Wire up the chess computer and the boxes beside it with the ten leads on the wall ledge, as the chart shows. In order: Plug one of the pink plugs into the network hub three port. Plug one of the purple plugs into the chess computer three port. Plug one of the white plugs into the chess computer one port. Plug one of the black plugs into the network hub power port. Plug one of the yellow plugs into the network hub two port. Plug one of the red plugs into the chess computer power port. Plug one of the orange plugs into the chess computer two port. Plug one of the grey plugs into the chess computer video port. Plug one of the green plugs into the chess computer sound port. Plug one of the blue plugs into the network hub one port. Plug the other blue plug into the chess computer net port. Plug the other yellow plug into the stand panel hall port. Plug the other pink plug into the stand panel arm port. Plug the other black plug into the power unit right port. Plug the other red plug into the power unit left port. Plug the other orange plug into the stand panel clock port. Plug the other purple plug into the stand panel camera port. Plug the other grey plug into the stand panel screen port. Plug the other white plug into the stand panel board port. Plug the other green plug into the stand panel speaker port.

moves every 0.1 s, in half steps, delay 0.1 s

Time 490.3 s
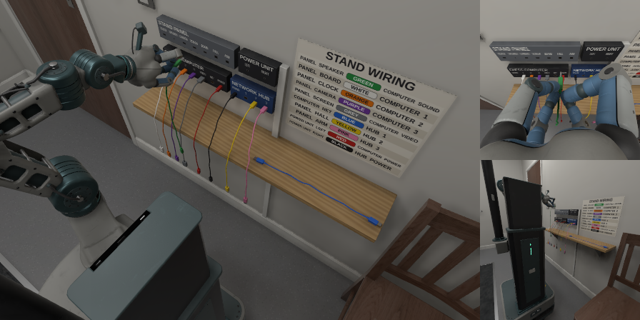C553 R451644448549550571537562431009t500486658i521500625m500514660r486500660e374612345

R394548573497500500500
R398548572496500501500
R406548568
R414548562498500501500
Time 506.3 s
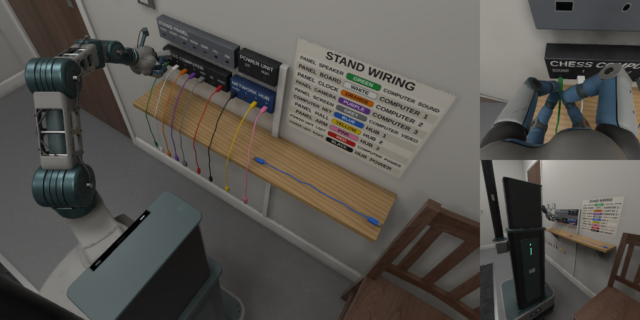C553 R428693516541566563533553422009t500486658i521500625m500514660r486500659e392625409

R517498514
R520498515
R518498516
R518498516
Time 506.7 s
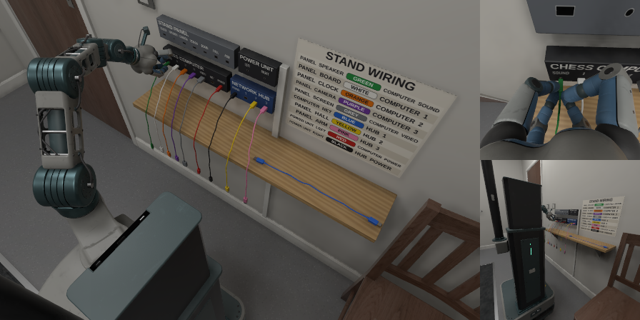C553 R428693517541566563533553422009t500486658i521500625m500514660r486500659e392625410

hold
hold
R508498506
R503500500
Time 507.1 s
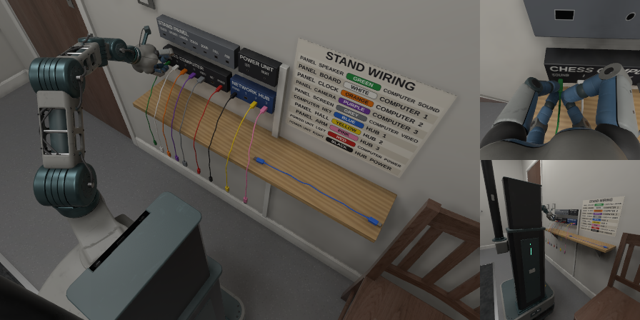C553 R429693517541566563533553422009t500486658i521500625m500514660r486500660e393625411

R500500497
R499500496
R499500496
R500500497500500500500
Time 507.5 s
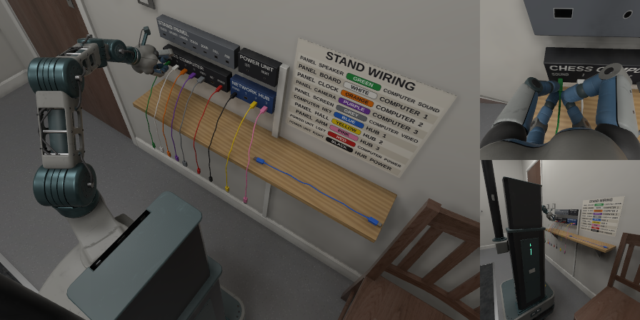C553 R429693517542565563533554423009t500486658i521500625m500514660r486500660e392625410

R499500498
hold
hold
hold
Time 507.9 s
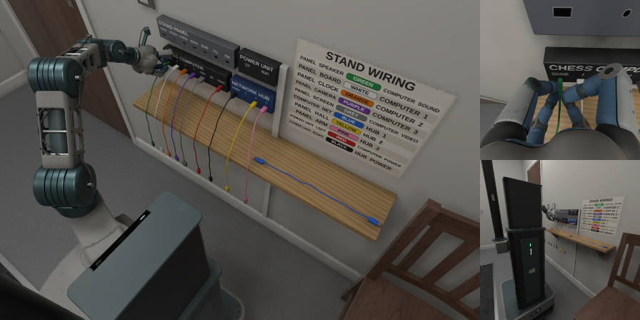C553 R429693517542565563533554423009t500486658i521500625m500514660r486500659e392625410

hold
Rm500498498r502500498
Rm500506500r494500500
Rm500506500r494500500
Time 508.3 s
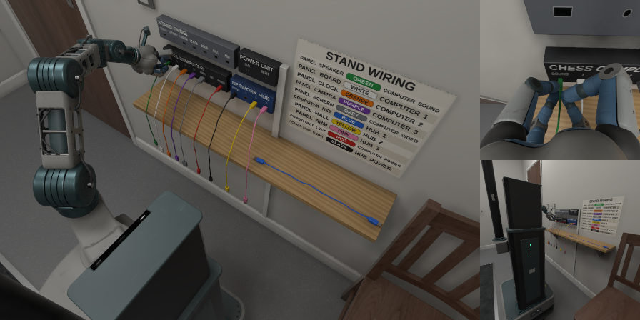C553 R429693517542565563533554423009t500486658i521500625m500514660r486500660e392625410

R499498498m500506500r494500500
Rm500506500r494500500
Rm500506500r494500500
R500500500m500506499r494500499
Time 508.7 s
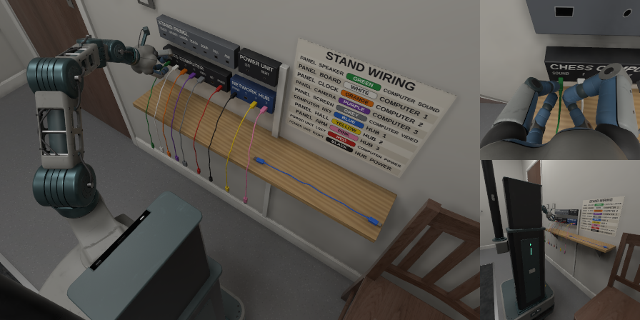C553 R428693517542565563533554423017t500486658i521500625m500522659r478500659e392625410

hold
Rm500502498r498500498
Rm500500499
hold
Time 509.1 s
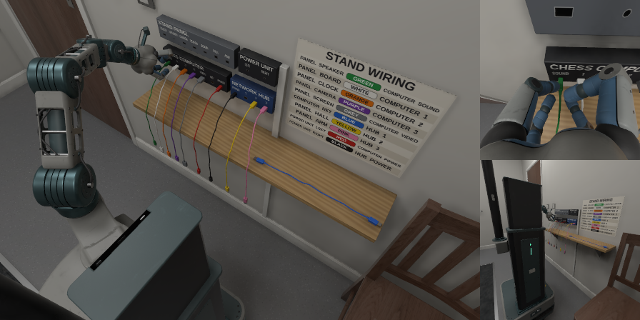C553 R428693517542565563533554423021t500486658i521500625m500526658r474500658e392625410

hold
hold
hold
R496496495
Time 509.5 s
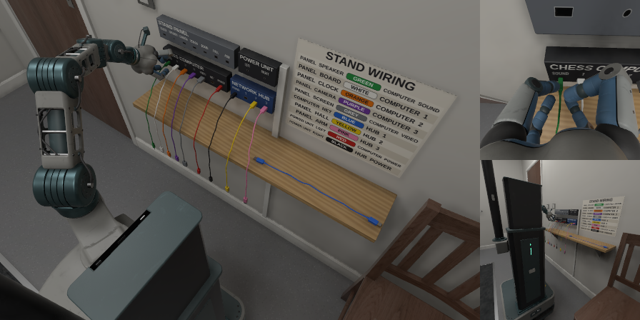C553 R428693517542565563533554423021t500486658i521500625m500526658r474500657e392625410

R494492490
R486484477
R479478465
R479470447502504499500
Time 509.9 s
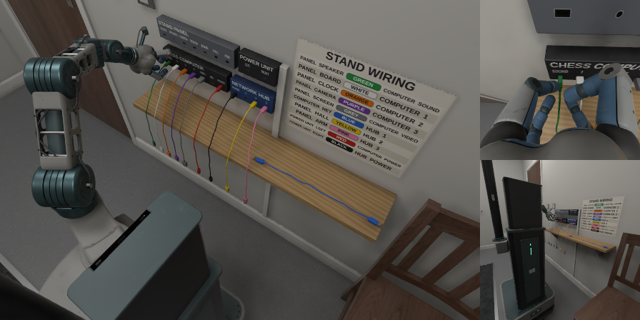C553 R426690513542565563533554423021t500486658i521500625m500526658r474500657e390622405

R488466429502508499500
R506466414503510497500
R528470406503516495500
R554478405503520495500
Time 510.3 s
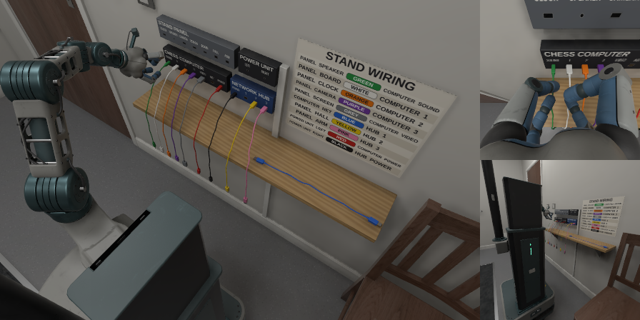C553 R426684497546563563530555422021t500486658i521500625m500526658r474500657e386615390

R571486410502520496500
R589494416502520499500
R595500421500520500500
R598504424500520500500
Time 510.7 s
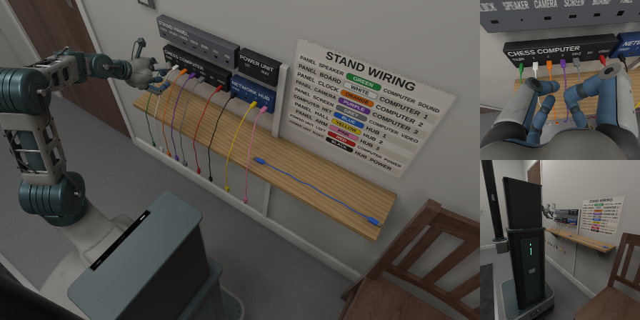C553 R442681478556560557520557420021t500486658i521500625m500526658r474500657e389610379

R598504424497520500500
R599502425497520500500
R599504425498520501500
R599504425500520500500
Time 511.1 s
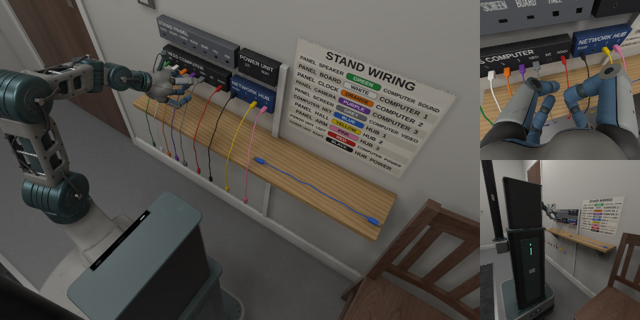C553 R460681463563561549510556418021t500486658i521500625m500526658r474500657e392609375

R599504425500520500500
R599504425498520501500
R599504425498520501500
R599502425500520500500
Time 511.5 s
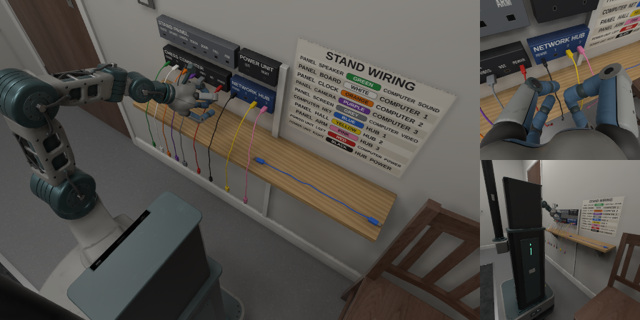C553 R481683447569561539497556417021t500486658i521500625m500526658r474500657e397608373

R599502425500518500500
R599504425500518500500
R597504426500520500500
R599508428500524500500
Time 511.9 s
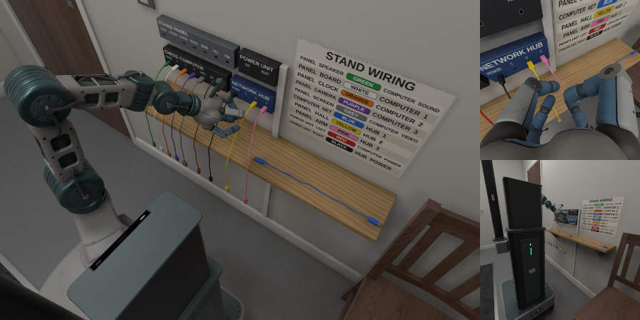C553 R503683430573562529485556418021t500486658i521500625m500526658r474500657e404608375

R599512431500528500500
R600522435500534500500
R599530441500540500500
R600538445499546498500
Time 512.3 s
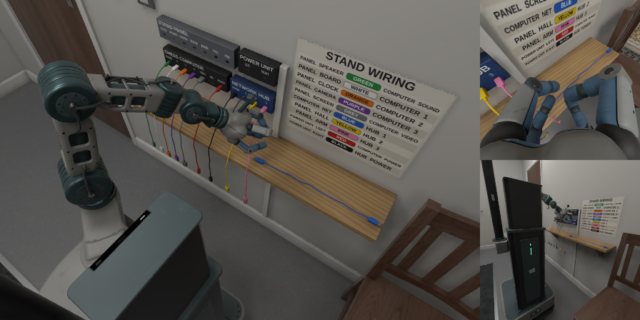C553 R527687413578562510466556424021t500486658i521500625m500526658r474500657e422611382

R603544448499552498500
R600546451499552498500
R598548452499550498500
R593548456500546497500
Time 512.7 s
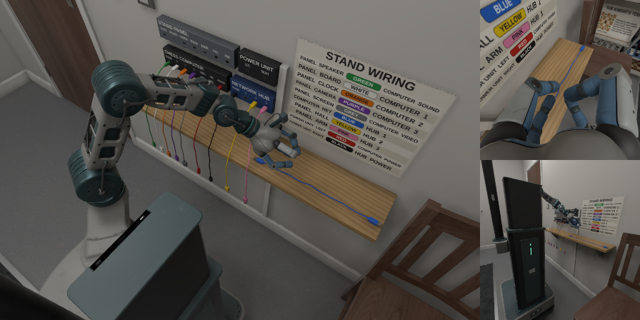C553 R546695402577562485443555439021t500486658i521500625m500526658r474500657e440618391

R586550462500540497500
R577552467500532497500
R569552474497524497500
R560548478497518497500
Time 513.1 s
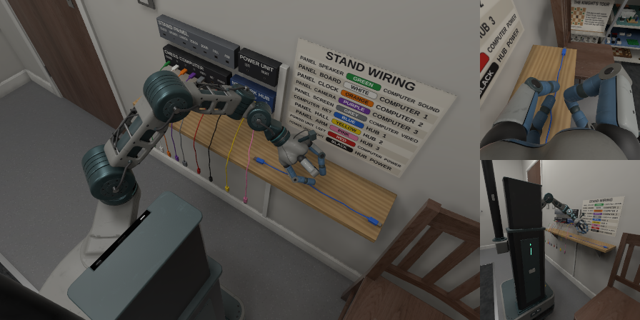C553 R566707391568562461427556460021t500486658i521500625m500526658r474500657e467635400

R548540483500514497500
R534528487500510497500
R520518493499506498500
R509508498
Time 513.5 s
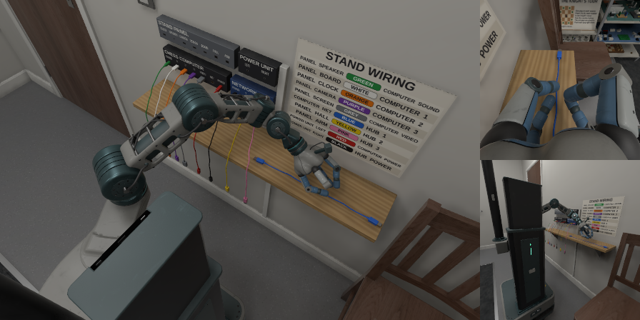C553 R575714387565561454424556467021t500486658i521500625m500526658r474500657e475643402

hold
R500500500
hold
B499500500
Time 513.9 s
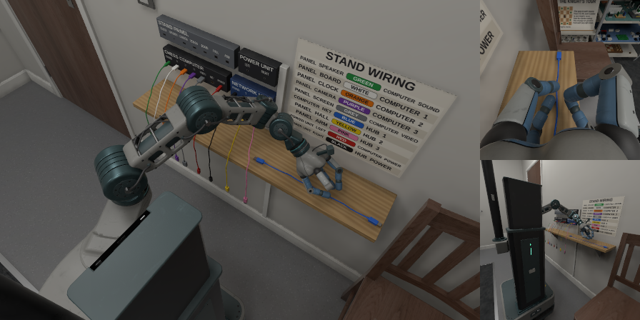C553 R576716387565560453424556467021t500486658i521500625m500526658r474500657e477645402

B490500500
B476500500
B463500499
B456500498
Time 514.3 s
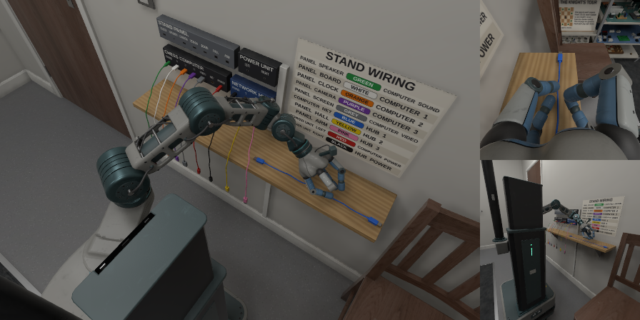C553 R580715385565560454424556467021t500486658i521500625m500526658r474500657e480645400

B458500498
B469500499
B484500499
hold
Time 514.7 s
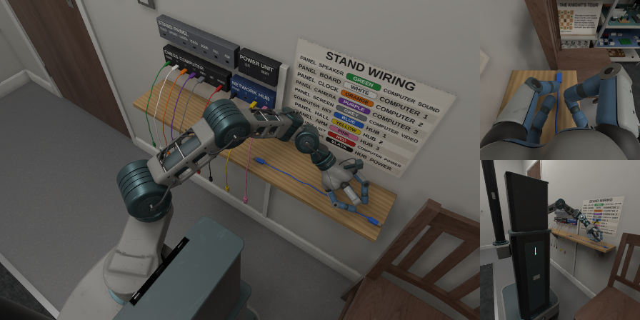C553 R595716373565560453424556467021t500486658i521500625m500526658r474500657e496645388

hold
hold
hold
R500500500 B500500500
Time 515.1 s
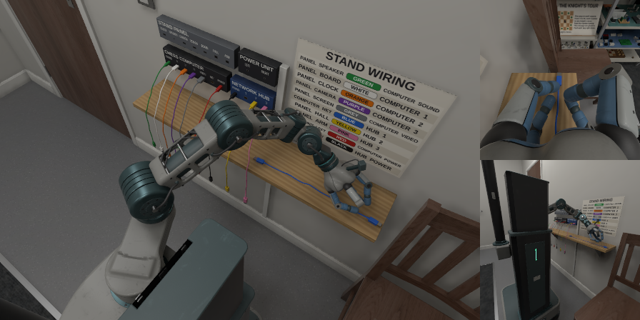C553 R595716373565560453424556467021t500486658i521500625m500526658r474500657e496645389

hold
hold
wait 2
R510504494
R524508485499502498500
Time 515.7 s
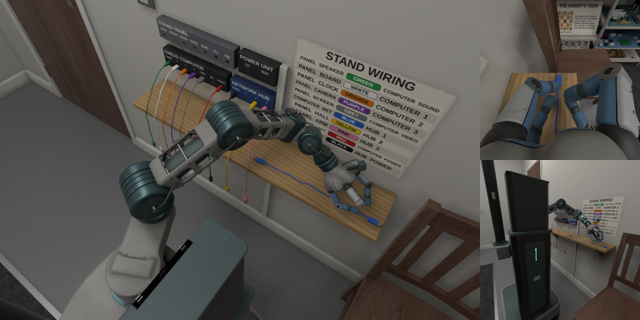C553 R596716373565560453424556467021t500486658i521500625m500526658r474500657e496645388

R539516475499504498500
R548522470499504498500
R542526473500504497500
R529526481
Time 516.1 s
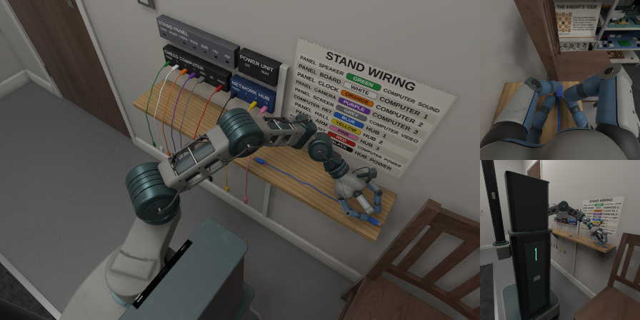C553 R605720367564559451424557469021t500486658i521500625m500526658r474500657e505651386

R512524493
R505522496
R502514499
R500508500
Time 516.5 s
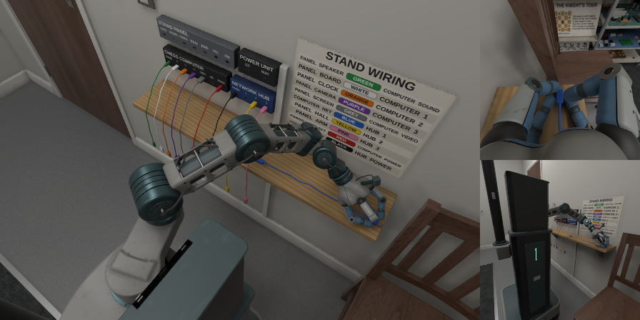C553 R607725366564559451424557470020t500486658i521500625m500525658r474500657e507655386

Rm500501500r500500501
Rm500503500r499500501
R500504500m500505500r498500502
Rm500506501r496500502
Rm500494501r506500501
Rm500494501
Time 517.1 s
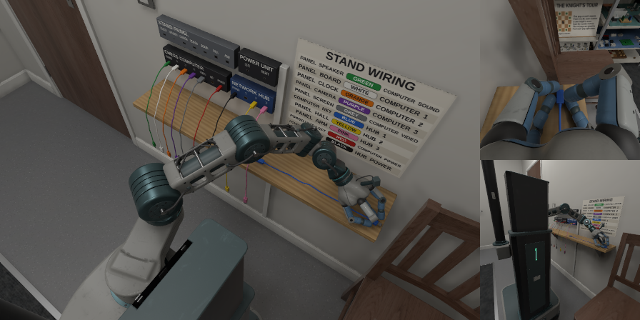C553 R607725366564559451424558469020t500486658i521500625m500525657r476500658e507655386

hold
Rr506500500
Rr506500500
Rr506500500
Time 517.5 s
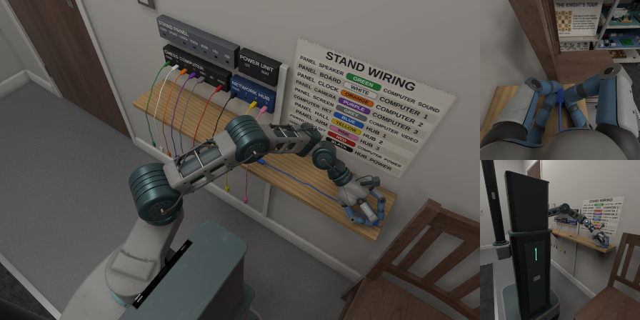C553 R607725366564559451424557469017t500486658i521500625m500522658r480500660e507655386

Rr507500499
hold
hold
hold
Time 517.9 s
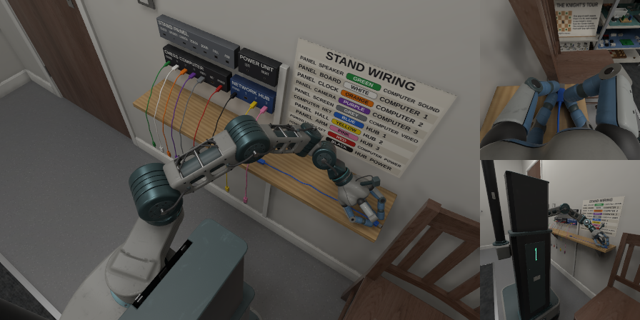C553 R607725366564559451424557469017t500486658i521500625m500522658r481500661e507655386

R500500500
R502496499
R505492493
R508490488501500502500
R512494483503502503500
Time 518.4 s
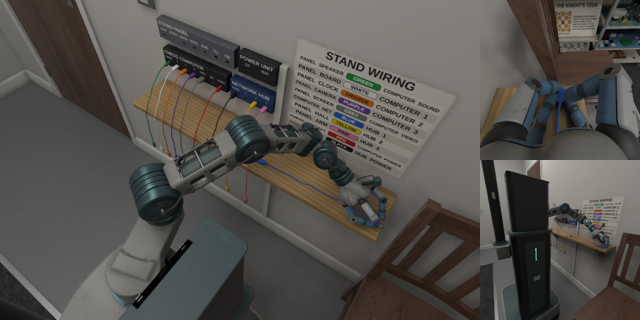C553 R607724365564559451424557470018t500486658i521500625m500523659r481500661e507654385

R516498479503502503500
R518500475504500505500
R518500475504500505500
R518500472504500505500
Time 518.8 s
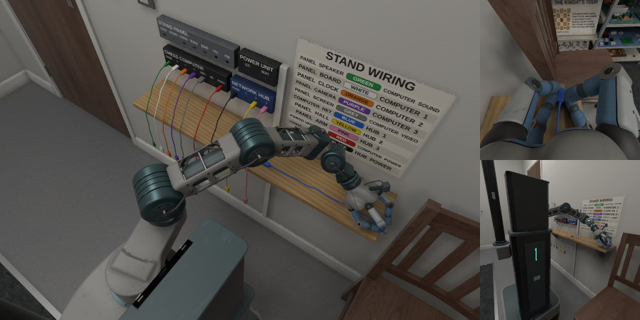C553 R611724360561563452422555472018t500486658i521500625m500523659r481500661e511654381

R519502473504500505500
R519500473503502503500
R518502475503502503500
R515504477505500506500
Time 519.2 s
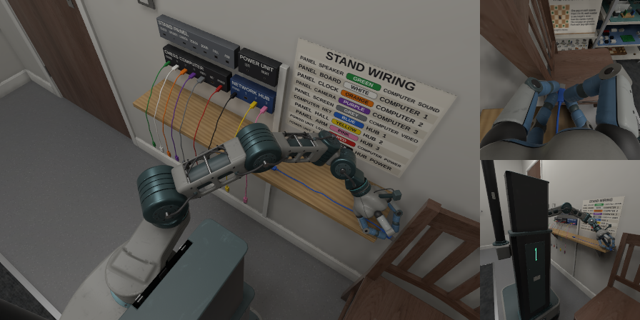C553 R615724354559565453420554474018t500486658i521500625m500523659r481500661e514654377

R515504480506500508500
R513506484508500509500
R509512492509500511500
R508512494510500512500
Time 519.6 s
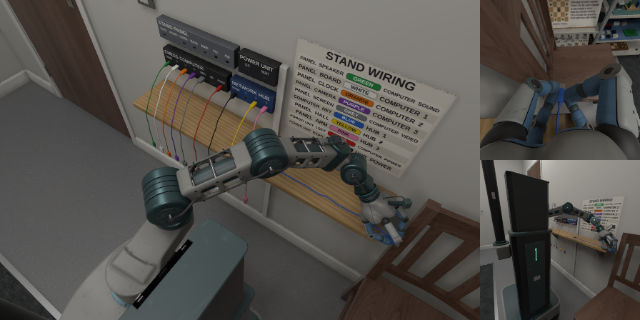C553 R618726351554572456416549477018t500486658i521500625m500523659r481500661e518654373

R506512492512500514500
R506512495512500514500
R506512495510500512500
R505510496508498509500
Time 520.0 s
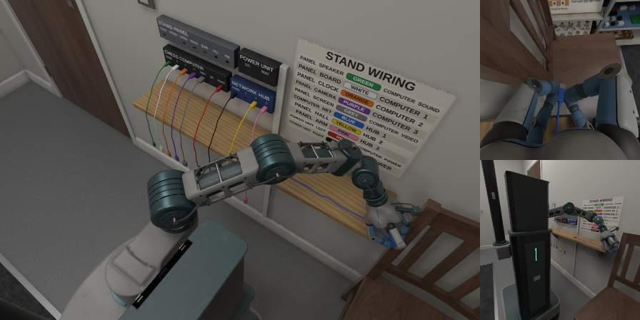C553 R619729350547580462412543480018t500486658i521500625m500523659r481500661e522655369

R502506496505500506500
R500500500503500503500
hold
R500500500
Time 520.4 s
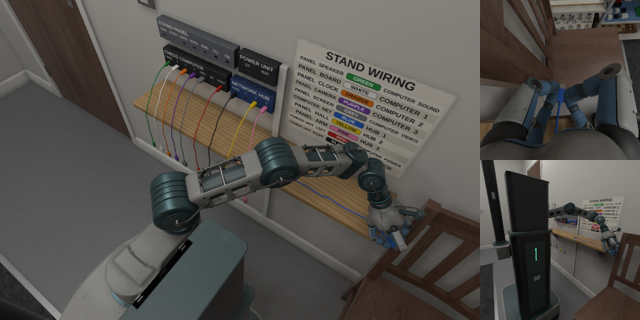C553 R619730349545582464411540481018t500486658i521500625m500523659r481500661e524655367

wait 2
Rm500506499r493500500
Rr494500500
Rm500506499r494500500
Rm500506499
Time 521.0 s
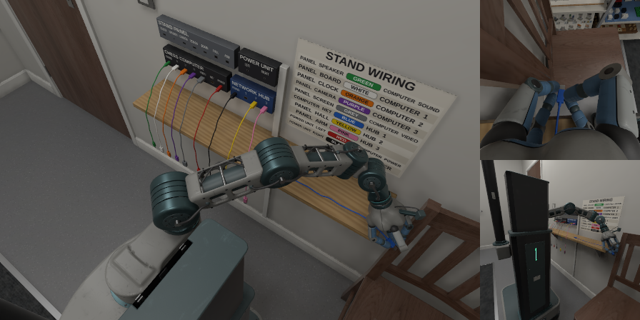C553 R619730349545582464411541481021t500486658i521500625m500526657r476500661e524655367

Rm500506500r500500501
Rm500506501r502500500
Rm500505503
Rm500500502
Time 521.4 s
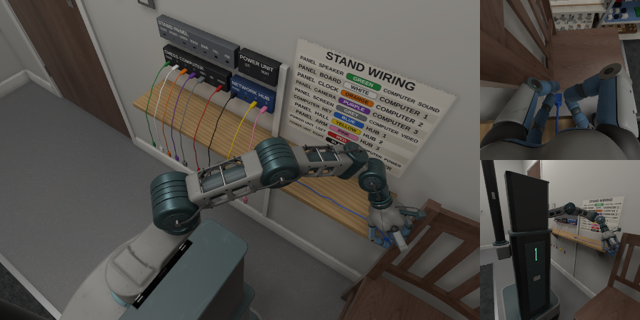C553 R619729349545582464411540481023t500486658i521500625m500528656r476500661e524655367

Rm500496501
Rm500494501
Rm500494501
Rm500497501
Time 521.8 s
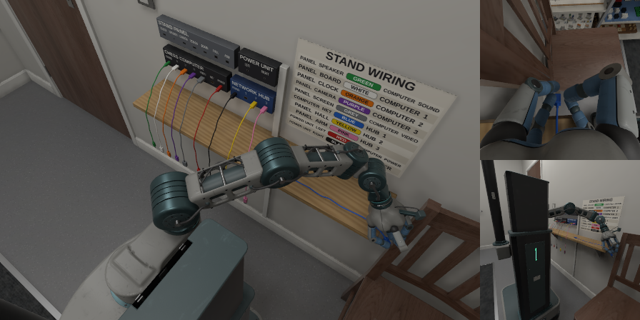C553 R619730349544582464410540481019t500486658i521500625m500524658r476500661e524655367

Rm500501500
Rm500504499
hold
Rm500506499
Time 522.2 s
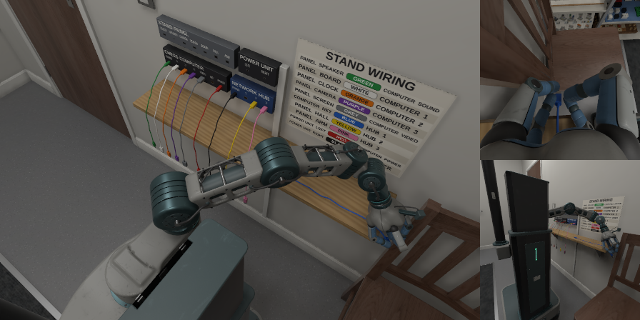C553 R619730350545582464411541481018t500486658i521500625m500523657r476500661e524655367

Rm500506499
Rm500508500
R497502503m500509502 B499500500
R494502505m500508503 B497500500
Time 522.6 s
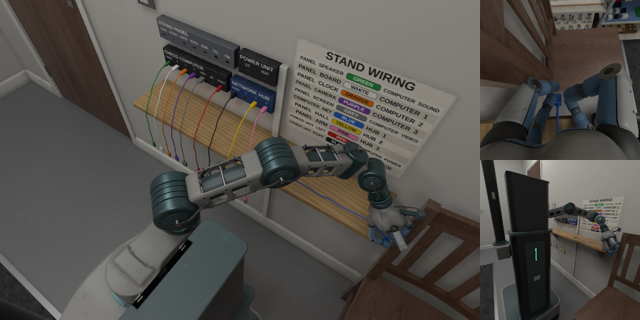C553 R619729349545582464411541481022t500486658i521500625m500527656r476500661e524655367

R489502509m500503503 B495500500
R485504510m500499502 B492500500
R482504513m500496501 B490500500
R480504514m500495501 B489500500
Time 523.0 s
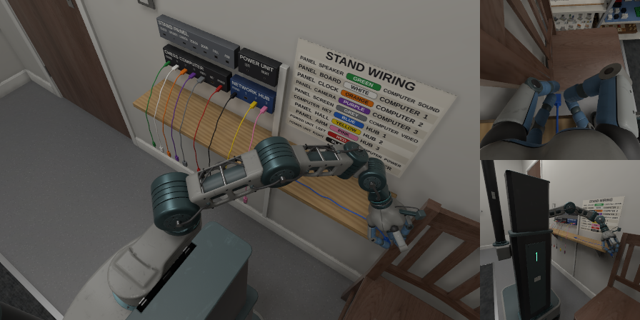C553 R619730349545582464410540481021t500486658i521500625m500526658r476500661e524653367

R479502518m500496500 B488500500
R477500519m500498500 B486500500
R476500518m500502499 B485500500
R474500516m500506499 B485500500
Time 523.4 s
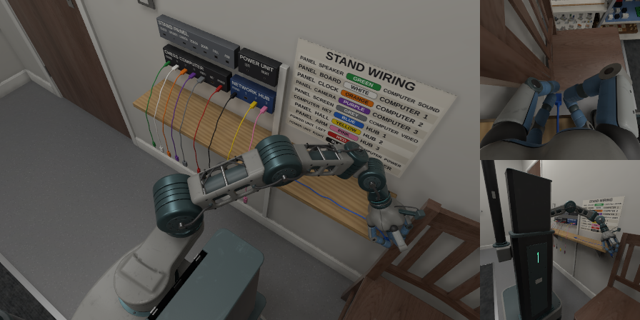C553 R619730349545582464411541481018t500486658i521500625m500523658r476500661e525651366

R474500519 B485500500
R474500519m500506499 B485500500
R476502518m500508501 B486500500
R477502516m500509502 B487500500
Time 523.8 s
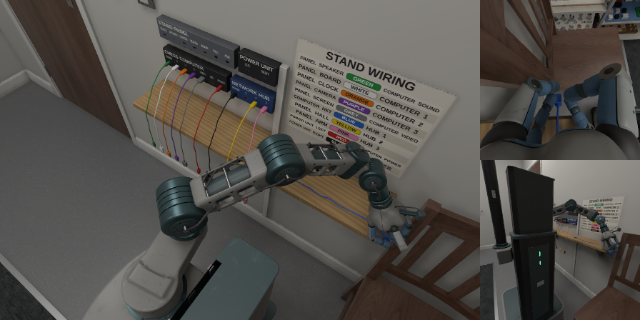C553 R619730349545582464411541481020t500486658i521500625m500525656r476500661e526649365

R479502515m500507503 B488500500
R482502513m500502502 B490500501
R485504510m500498502 B492500501
R488504507m500494501 B494500500
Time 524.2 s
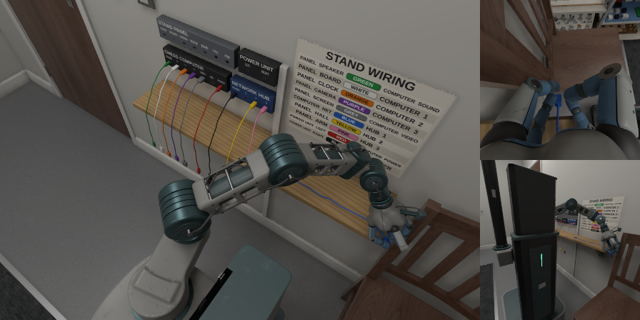C553 R619729349545582464411540481023t500486658i521500625m500528657r476500661e527648364

R492502506m500494501 B496500500
Rm500495500
Rm500499500
Rm500503499r499500499
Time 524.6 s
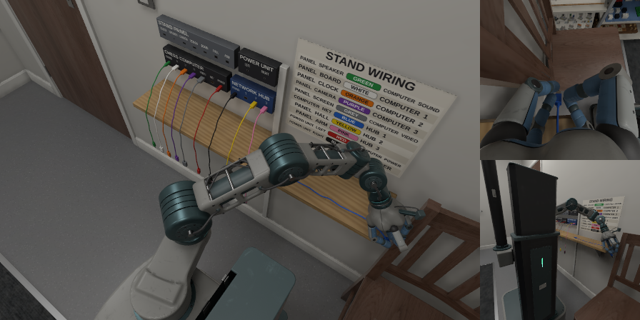C553 R619730350545582464411540481017t500486658i521500625m500522658r476500661e527647364

Rm500504499r497500499
Rm500505500
Rm500507500r499500499
Rm500509501
Rm500509501
